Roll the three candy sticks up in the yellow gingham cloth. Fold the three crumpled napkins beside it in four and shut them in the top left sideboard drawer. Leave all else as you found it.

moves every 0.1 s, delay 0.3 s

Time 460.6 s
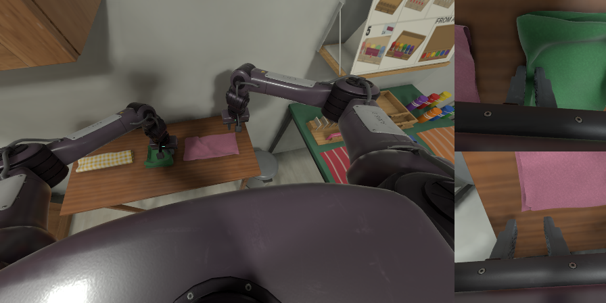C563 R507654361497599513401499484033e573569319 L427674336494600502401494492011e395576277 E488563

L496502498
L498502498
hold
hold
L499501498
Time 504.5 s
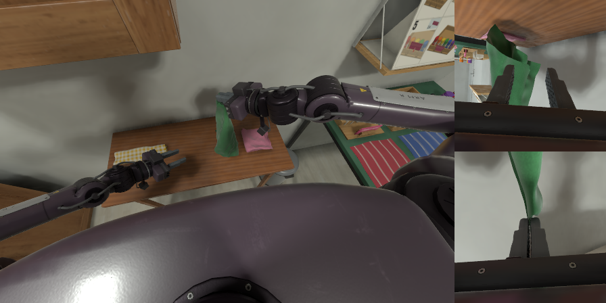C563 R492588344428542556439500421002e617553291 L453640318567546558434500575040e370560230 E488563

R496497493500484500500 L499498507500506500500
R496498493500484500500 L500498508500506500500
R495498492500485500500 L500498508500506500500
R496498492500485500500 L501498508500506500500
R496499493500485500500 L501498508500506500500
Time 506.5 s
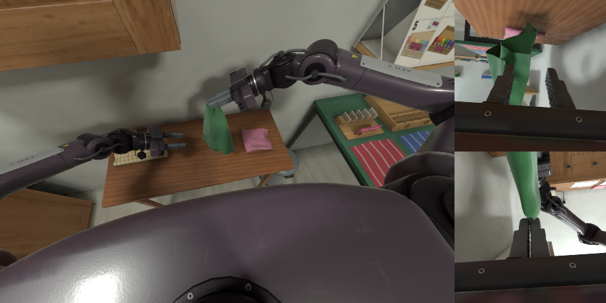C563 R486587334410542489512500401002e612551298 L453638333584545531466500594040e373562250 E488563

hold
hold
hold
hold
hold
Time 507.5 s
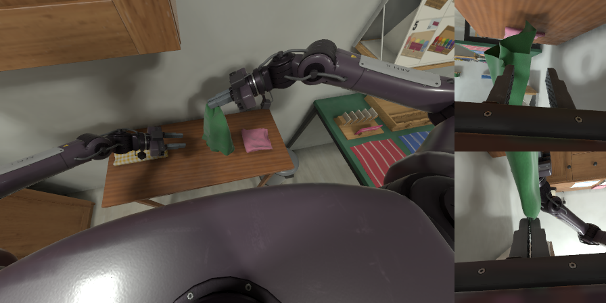C563 R485587334410542489512500401002e612551298 L453638333584545531466500594040e373562250 E488563

hold
hold
hold
hold
hold
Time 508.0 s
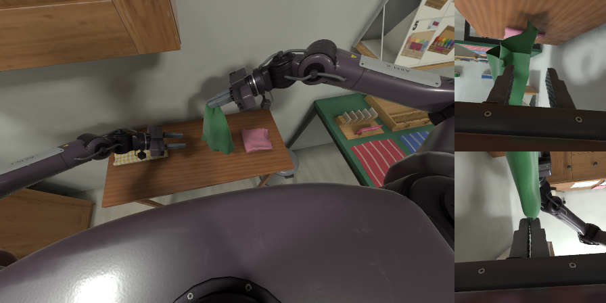C563 R485587334410542489512500401002e612551298 L453638333584545531466500594040e373562250 E488563

hold
hold
hold
hold
hold
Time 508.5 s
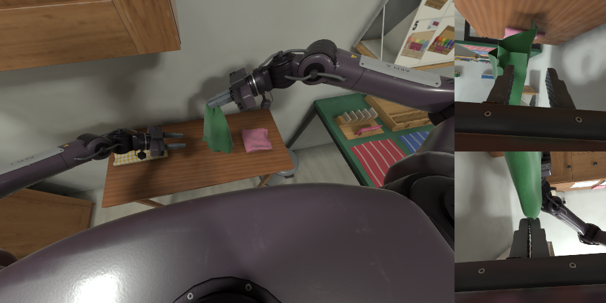C563 R485587334410542489512500401002e612551298 L453638333584545531466500594040e373562250 E488563

hold
hold
hold
hold
hold
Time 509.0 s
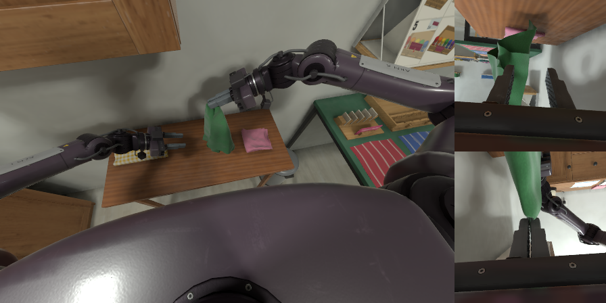C563 R485587334410542489512500401002e612551298 L453638333584545531466500594040e373562250 E488563

hold
hold
hold
hold
hold
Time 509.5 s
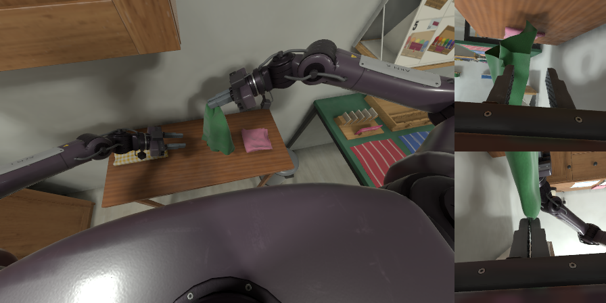C563 R485587334410542489512500401002e612551298 L453638333584545531466500594040e373562250 E488563

hold
hold
hold
hold
hold
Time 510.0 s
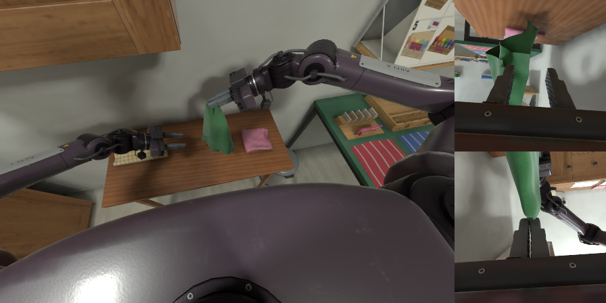C563 R485587334410542489512500401002e612551298 L453638333584545531466500594040e373562250 E488563

hold
hold
hold
L501500500500501500500
L507500503500505500500
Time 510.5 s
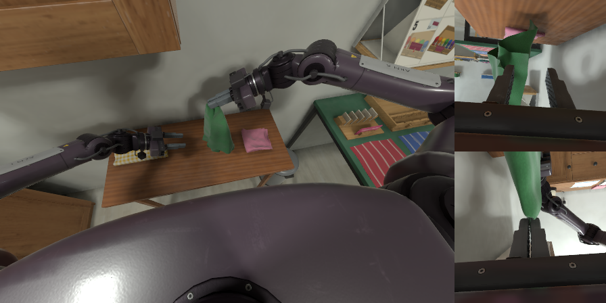C563 R485587334410542489512500401002e612551298 L453638333584545531466500594040e373562250 E488563

L513501507500509501497
L517502508500511501500
L517503507500512500500
L516503505500511500500
L515502504501511500500
L515503502500511500500
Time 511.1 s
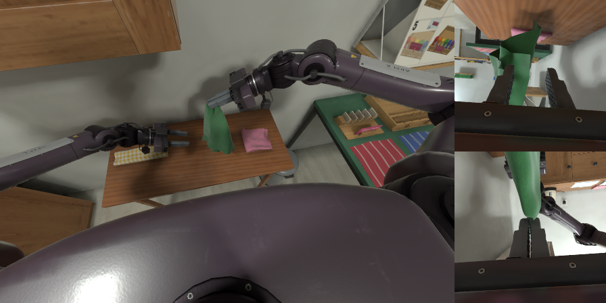C563 R485587334410542489512500401002e612551298 L458639336587546521477500597039e377563258 E488563

L515504501500511500500
L514505501
L514505502500502500496
L514506500
L514506499500500500495
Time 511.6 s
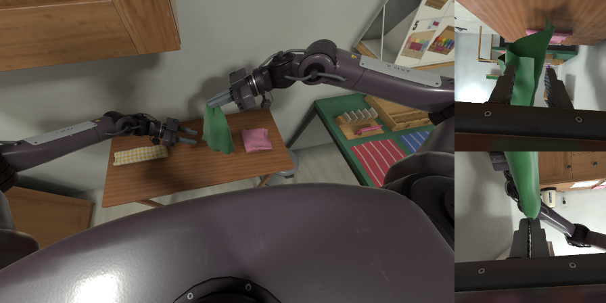C563 R485587334410542489512500401002e612551298 L467642339589545500500500600037e386565273 E488563

L514507498
L513507497
L507504498
L502501498
hold
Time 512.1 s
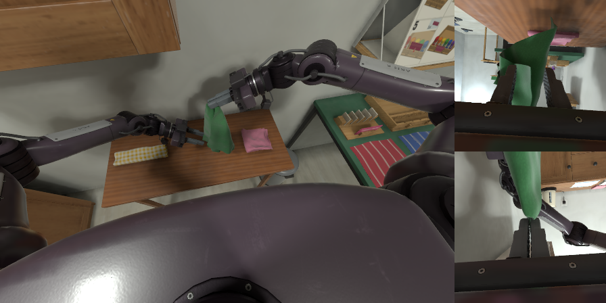C563 R485587334410542489512500401002e612551298 L475645339589545499500500600032e390568276 E488563

hold
L500499499
hold
hold
hold
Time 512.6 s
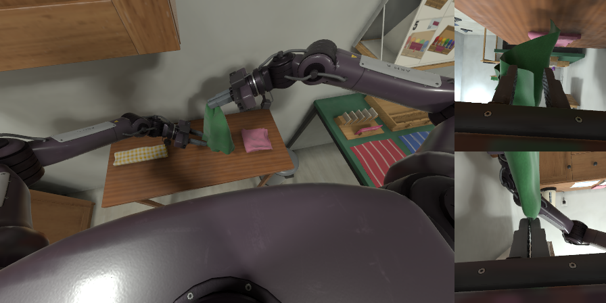C563 R485587334410542489512500401002e612551298 L476646339589545500500500600032e390568276 E488563

hold
L500499499501500500495
hold
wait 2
L499500498500500500495
hold
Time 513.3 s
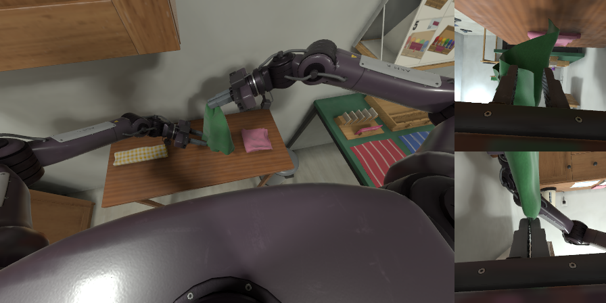C563 R485587334410542489512500401002e612551298 L476646339589545500500500600027e390568276 E488563

L500499499500500500495
hold
L500499499500500500495
hold
L500499499500500500497
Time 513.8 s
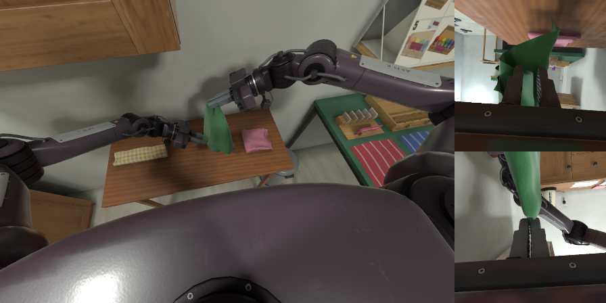C563 R485587334410542489512500401002e612551298 L476646339589545500500500600017e390568276 E488563

hold
L500499499500500500497
hold
L500499499500500500497
hold
